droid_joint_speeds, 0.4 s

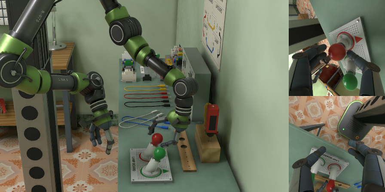R joints -43 -49 120 -40 -81 -72, 161 -244 115, 0 0 -100, -57 82 0, 56, tips 0 -37 145, 12 36 146, -12 36 147. L joints -44 33 37 12 -66 -167, 373 -163 98, -64 14 -76, 64 -46 -62, 51, tips 0 35 146, 12 -34 146, -12 -34 147. Torso joints 816. Base. Camera 239 -1514 906, 5 91 -42, 100 -5 1

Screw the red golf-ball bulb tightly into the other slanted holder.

[-0.01, 0.00, 0.00, 0.00, 0.00, 0.01, 0.55, 0.000, 0.000, 0.000, 0.000, 0.000, 0.000, 0.000, 0.000, 0.000, 0.02, -0.14, 0.48, -0.06, -0.25, 0.04, 0.45, 0.000, 0.025, 0.000, 0.000, -0.022, 0.000, 0.000, -0.024, 0.000, 0.000, 0.000, 0.000, 0.000]
